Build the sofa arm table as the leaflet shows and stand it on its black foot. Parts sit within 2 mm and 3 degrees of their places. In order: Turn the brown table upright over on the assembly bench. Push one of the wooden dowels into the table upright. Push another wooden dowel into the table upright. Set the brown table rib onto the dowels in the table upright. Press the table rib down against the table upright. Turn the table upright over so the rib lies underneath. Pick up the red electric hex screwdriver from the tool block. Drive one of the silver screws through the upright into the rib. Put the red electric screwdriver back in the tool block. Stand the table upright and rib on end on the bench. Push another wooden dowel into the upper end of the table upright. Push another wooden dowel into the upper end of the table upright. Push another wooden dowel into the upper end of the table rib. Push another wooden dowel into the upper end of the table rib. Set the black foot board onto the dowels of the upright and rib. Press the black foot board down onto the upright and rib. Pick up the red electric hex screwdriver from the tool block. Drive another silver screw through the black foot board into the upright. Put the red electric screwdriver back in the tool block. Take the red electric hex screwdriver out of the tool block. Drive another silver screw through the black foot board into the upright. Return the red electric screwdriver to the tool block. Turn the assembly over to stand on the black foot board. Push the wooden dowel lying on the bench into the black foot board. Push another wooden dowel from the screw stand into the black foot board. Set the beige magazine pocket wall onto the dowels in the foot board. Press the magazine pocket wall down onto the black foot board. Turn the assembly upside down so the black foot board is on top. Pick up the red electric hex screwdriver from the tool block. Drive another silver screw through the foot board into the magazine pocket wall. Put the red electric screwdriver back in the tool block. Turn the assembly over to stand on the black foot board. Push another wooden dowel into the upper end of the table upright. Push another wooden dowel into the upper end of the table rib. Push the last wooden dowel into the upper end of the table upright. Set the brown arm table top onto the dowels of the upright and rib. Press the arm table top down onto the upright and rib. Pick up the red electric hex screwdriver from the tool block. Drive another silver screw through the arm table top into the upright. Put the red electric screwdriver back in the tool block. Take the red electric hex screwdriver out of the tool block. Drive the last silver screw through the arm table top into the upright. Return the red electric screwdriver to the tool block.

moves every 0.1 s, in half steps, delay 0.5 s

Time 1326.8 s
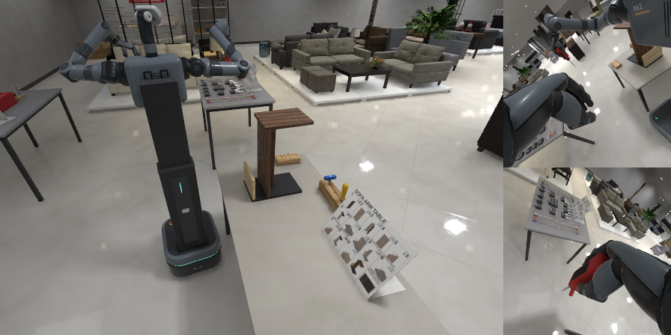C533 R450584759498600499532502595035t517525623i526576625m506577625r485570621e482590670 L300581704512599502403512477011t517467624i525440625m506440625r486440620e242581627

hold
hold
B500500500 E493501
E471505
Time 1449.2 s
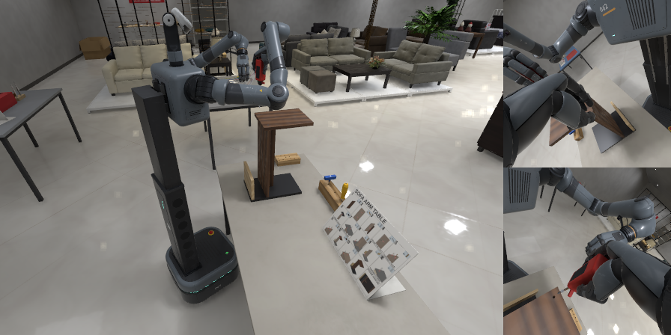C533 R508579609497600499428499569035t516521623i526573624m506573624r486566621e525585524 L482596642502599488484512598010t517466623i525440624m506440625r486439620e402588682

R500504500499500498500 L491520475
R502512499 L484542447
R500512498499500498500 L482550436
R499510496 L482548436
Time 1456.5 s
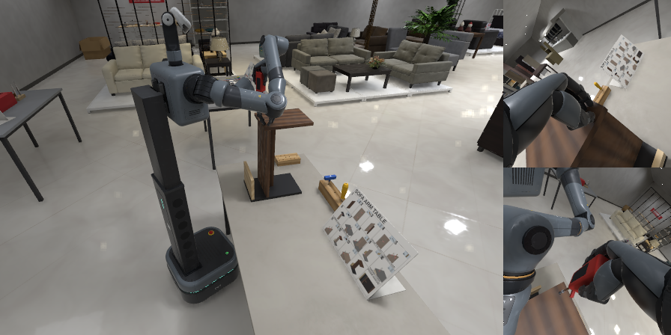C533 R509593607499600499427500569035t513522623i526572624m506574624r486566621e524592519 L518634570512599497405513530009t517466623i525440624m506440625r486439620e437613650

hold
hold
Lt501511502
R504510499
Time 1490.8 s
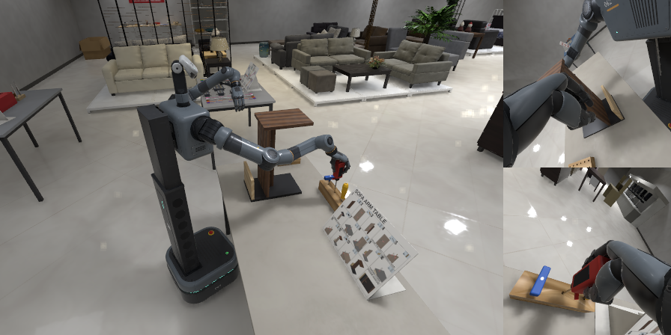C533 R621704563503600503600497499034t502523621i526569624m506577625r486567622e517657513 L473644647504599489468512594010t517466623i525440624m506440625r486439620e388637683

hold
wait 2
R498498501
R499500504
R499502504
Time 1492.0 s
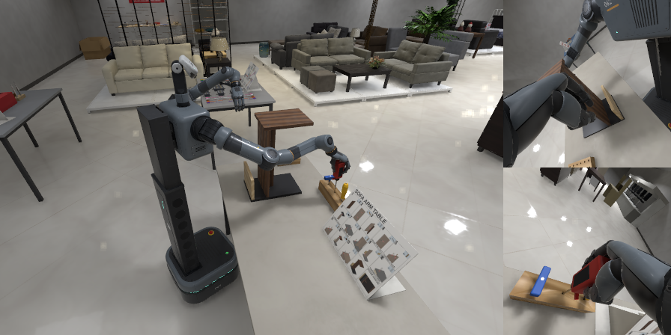C533 R621704563503600503600497499034t502523621i526569624m506577625r486567622e517657514 L473644647504599489468512594010t517466623i525440624m506440625r486439620e388637683

R500506500
hold
hold
hold
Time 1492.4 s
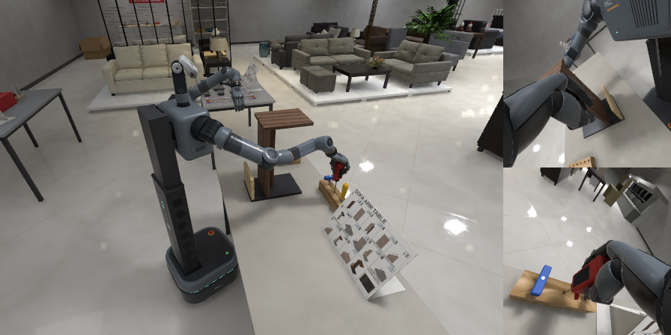C533 R621706563503600503600497499034t503523621i526569624m506577625r486567621e517657514 L473644647504599489468512594010t517466623i525440624m506440625r486439620e388637683

hold
hold
R500500502
R500502502
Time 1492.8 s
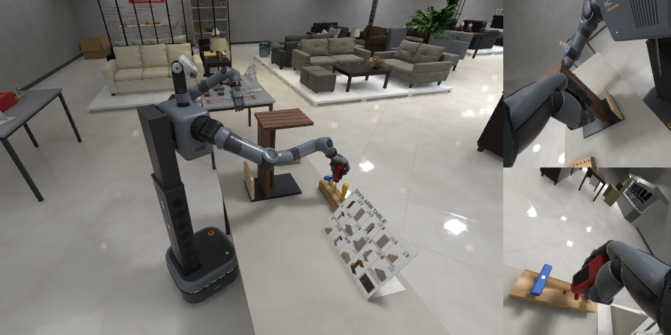C533 R621708563503600503600497499034t503523621i526569624m506576625r486567621e517658515 L473644647504599489468512594010t517466623i525440624m506440625r486439620e388637683

R500506502
R500508500
R500512498
R500514498
hold
R500496500500500498500
hold
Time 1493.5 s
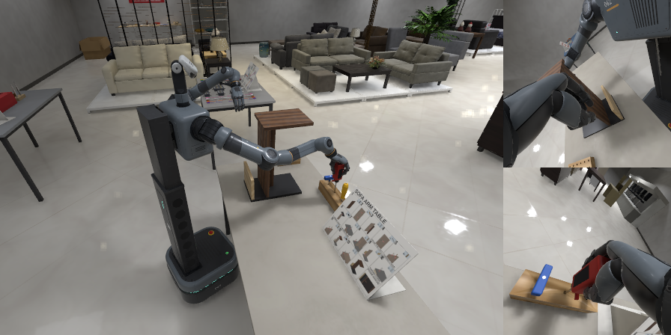C533 R621708564503600503600497499034t503523621i526569624m506576625r486567621e517658516 L473644647504599489468512594010t517466623i525440624m506440625r486439620e388637683

hold
hold
hold
R500506500
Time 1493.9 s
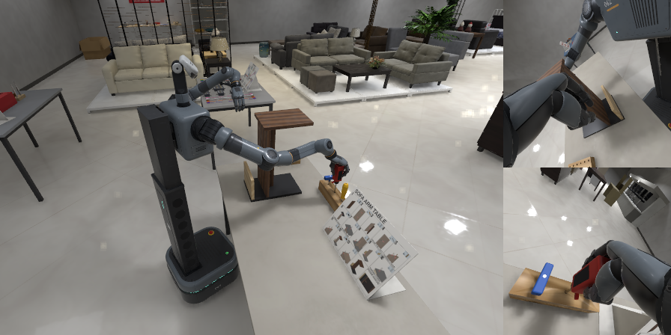C533 R621711564503600503600497499034t503523621i526569624m506576625r486567621e517658516 L473644647504599489468512594010t517466623i525440624m506440625r486439620e388637683

R498512500
R498514501
R498516500
R498516500
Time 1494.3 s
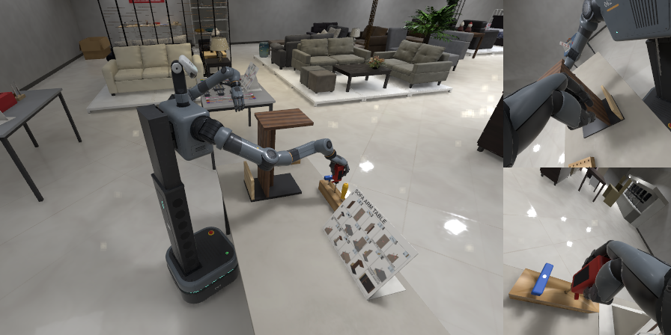C533 R621710564503600503600497499034t503523621i526569624m506576625r486567621e517659516 L473644647504599489468512594010t517466623i525440624m506440625r486439620e388637683

R498516500
R498516500
R498516500
hold
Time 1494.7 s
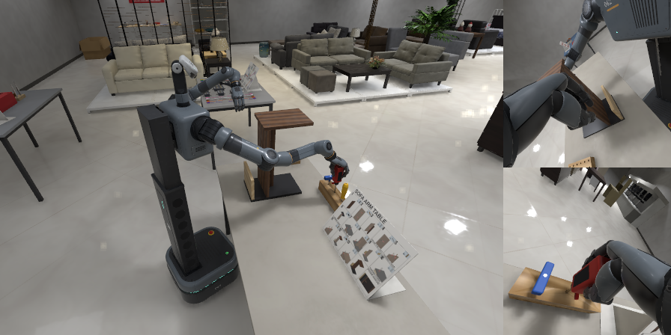C533 R621713564503600503600497499034t503523621i526569624m506576625r486567621e516660517 L473644647504599489468512594010t517466623i525440624m506440625r486439620e388637683

hold
hold
R498502500
R498506500
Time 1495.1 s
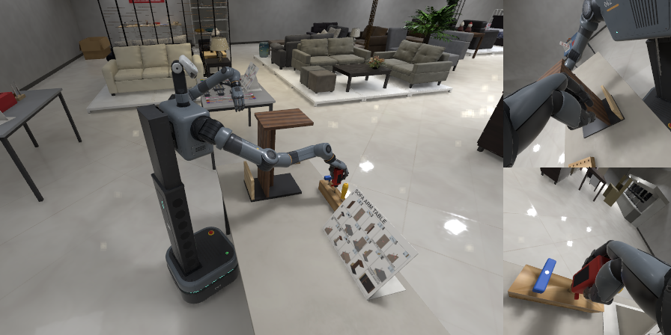C533 R621718563503600503600497499034t503523621i526569624m506576625r486567621e516661518 L473644647504599489468512594010t517466623i525440624m506440625r486439620e388637683

R500506500
R500506500
R498506500
R498506500
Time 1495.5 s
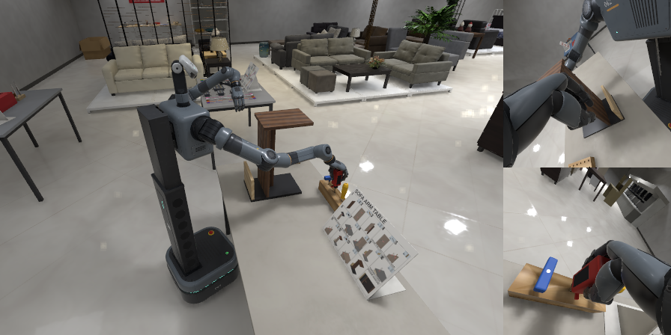C533 R621719564503600503600497499034t503523621i526569624m506576625r486567621e516661518 L473644647504599489468512594010t517466623i525440624m506440625r486439620e388637683

R498508501
R498508501
hold
R498506500
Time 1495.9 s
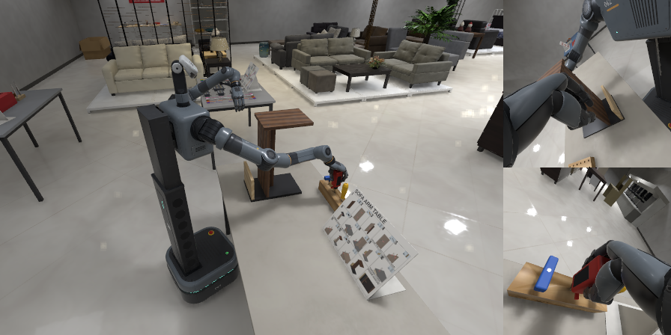C533 R621721564503600503600497499034t503523621i526569624m506576625r486567621e516661519 L473644647504599489468512594010t517466623i525440624m506440625r486439620e388637683

hold
R498506500
R498506500t510534490i498480493m500484495
R498502500t503512498i500493498m500494499
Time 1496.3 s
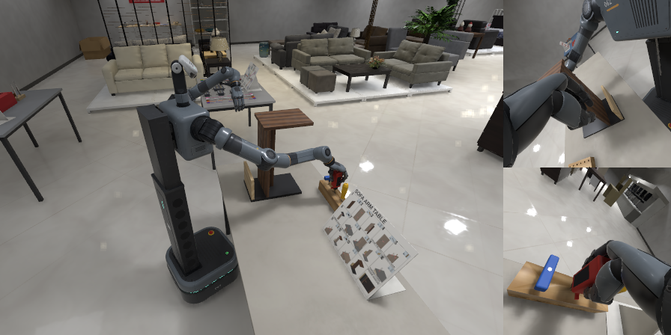C533 R621721564504600503600496499034t502523621i526569624m506577625r486567621e515662520 L473644647504599489468512594010t517466623i525440624m506440625r486439620e388637683

R498498500t500499500i500501500m500501500r500501500
Rt501499500m500501500r500502500
Rt501499500i500502500m500502500r500503500
Rt501498500i500502500m500502500r500503500
Rt503494500i500505500m500505500r499508500
Rt508489501i501510500m500510499r499512500
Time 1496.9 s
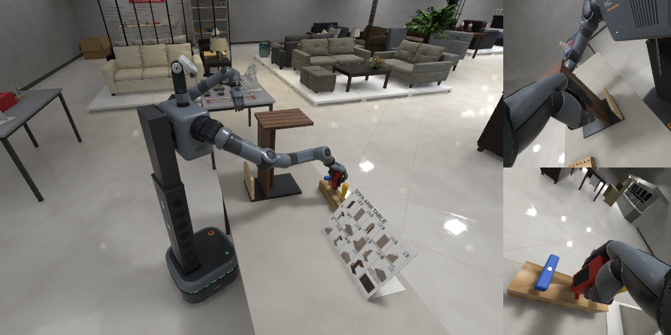C533 R621722564504600503600496499034t502522621i526569624m506577625r486567621e515662520 L473644647504599489468512594010t517466623i525440624m506440625r486439620e388637683

Rt510492502m500508499
Rt510496502i500504500m500502500
Rt507498501i500503500m500501500r500504500
Rt504495501i500505500m500503500r499507500
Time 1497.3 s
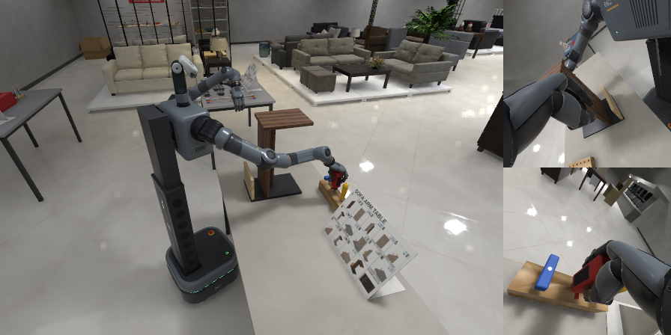C533 R621722563503600503600497499041t503520621i526573625m506580625r485570621e515662520 L473644647504599489468512594010t517466623i525440624m506440625r486439620e388637683

Rm500502500
Rm500499500r500504500
Rt501497500i500503500m500499500r500503500
Rt501496500i500505500m500502500r500504500
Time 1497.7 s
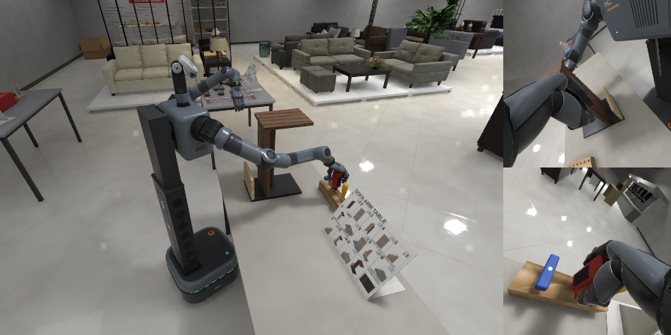C533 R621722564503600503600497499058t512511623i527582625m506588624r484581621e515662520 L473644647504599489468512594010t517466623i525440624m506440625r486439620e388637683

hold
hold
hold
hold
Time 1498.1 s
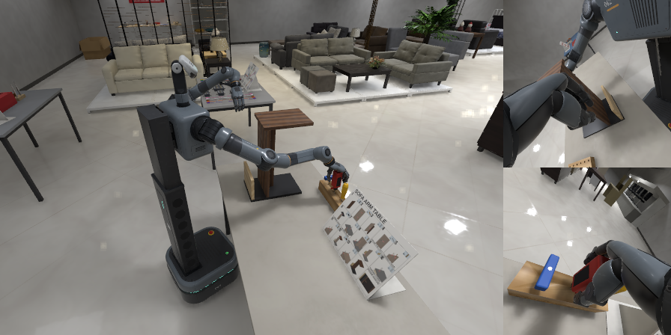C533 R621722563503600503600497499065t516506624i527587625m506589625r484587621e515662520 L473644647504599489468512594010t517466623i525440624m506440625r486439620e388637683

R500496500
R500476500
R498454500
R499442498e508482473
R497442497
R499442498
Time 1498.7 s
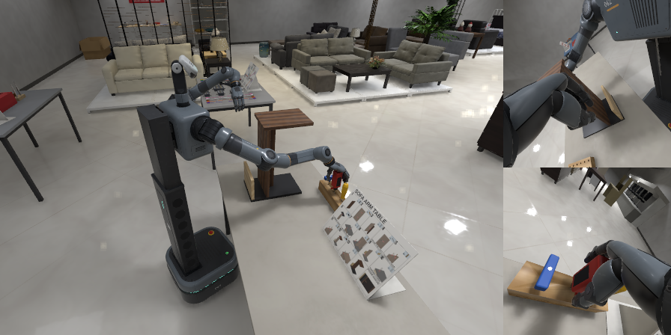C533 R621721563503600503600497499072t517502624i528591625m506591625r483591621e515662520 L473644647504599489468512594010t517466623i525440624m506440625r486439620e388637683

R499444498
R498442500
R498448500
R500468500
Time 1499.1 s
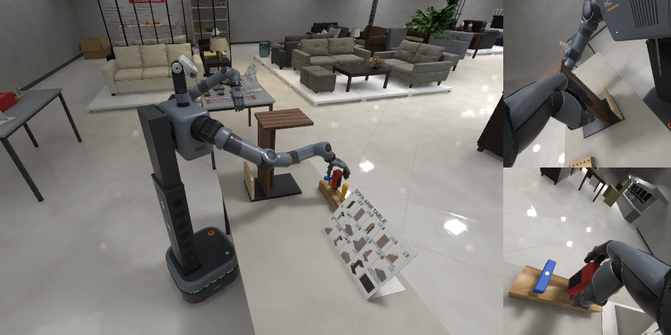C533 R621711563504600503600496499072t517502624i528591625m506591625r483591621e517659514 L473644647504599489468512594010t517466623i525440624m506440625r486439620e388637683

R500490498
hold
R500500500
R498494500
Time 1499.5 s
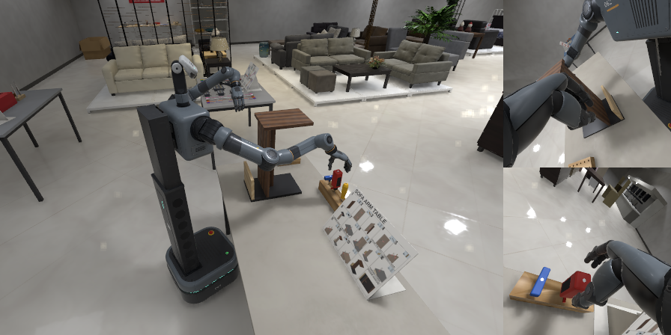C533 R620701563504600503600496499072t517502624i528591625m506591625r483591621e517656512 L473644647504599489468512594010t517466623i525440624m506440625r486439620e388637683

R491466488
R479436475500498500500
R468426462
R458430453500496500500e486478429
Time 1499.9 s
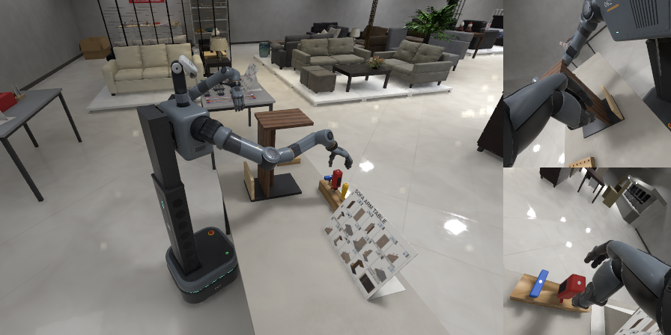C533 R620697563503600503600497499072t517502624i528591625m506591625r483591621e518655511 L473644647504599489468512594010t517466623i525440624m506440625r486439620e388637683

R447440444500494502500e475474416
R439452438500492502500
R433462435501490502500
R429468436501490502500
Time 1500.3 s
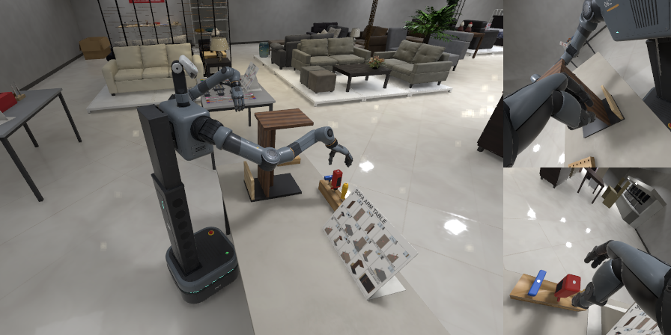C533 R618690560504600503600496500072t517502624i528591625m506591625r483591621e518653507 L473644647504599489468512594010t517466623i525440624m506440625r486439620e388637683

R425468433500490502500
R427468433500488502500
R427470435500488502500
R427472435500490502500
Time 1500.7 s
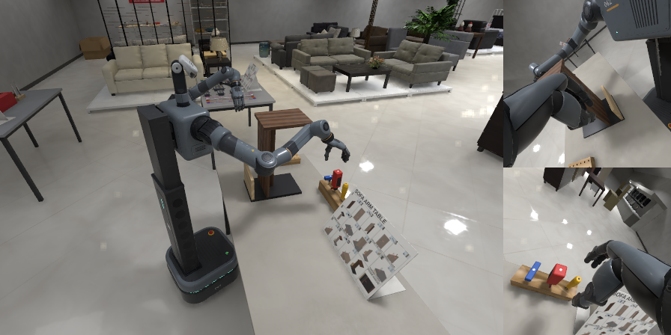C533 R605676547504600503600496505072t517502624i528591625m506591625r483591621e509648484 L473644647504599489469512594010t517466623i525440624m506440625r486439620e388637683

R427472433500490502500
R433472437500490502500
R458484459
R485496484
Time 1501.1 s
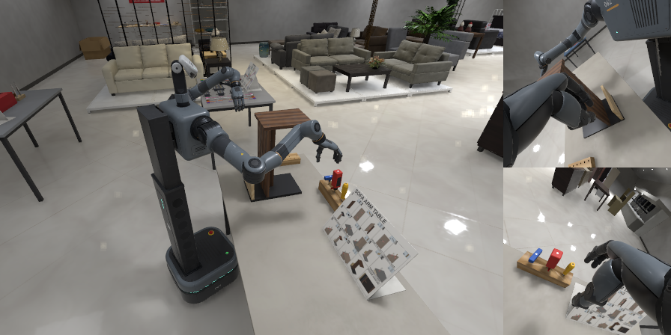C533 R591670534504600504599496512072t517502624i528591625m506591625r483591621e499644470 L473644647504599488469512594010t517466623i525440624m506440625r486439620e388637683

hold
hold
hold
hold
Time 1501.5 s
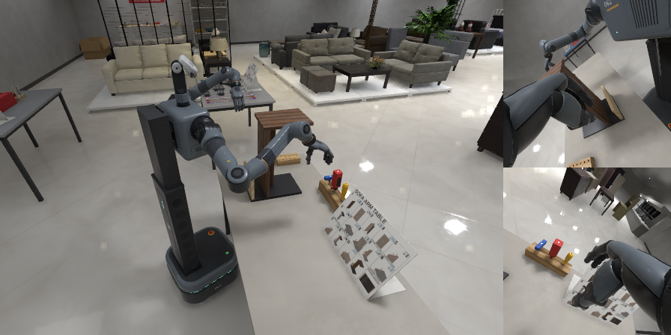C533 R575663519504600504598496520072t517502624i528591625m506591625r483591621e482649460 L473644647504599489468512594010t517466623i525440624m506440625r486439620e388637683

hold
hold
hold
hold
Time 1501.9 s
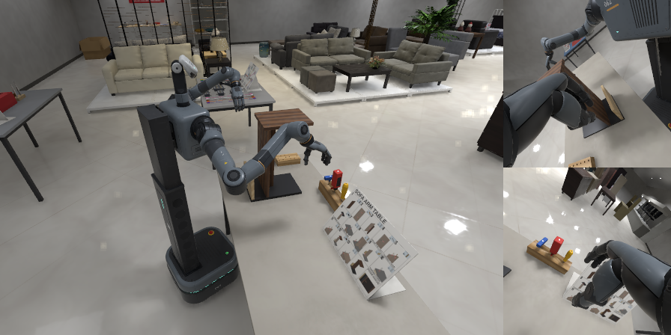C533 R574663519503600504598497520072t517502624i528591625m506591625r483591621e482649460 L473644647504599489468512594010t517466623i525440624m506440625r486439620e388637683

hold
hold
hold
hold
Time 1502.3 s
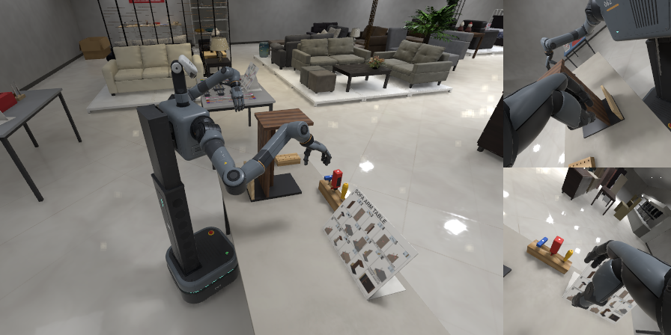C533 R574663518503600504598497520072t517502624i528591625m506591625r483591621e482649460 L473644647504599489468512594010t517466623i525440624m506440625r486439620e388637683

hold
hold
hold
hold
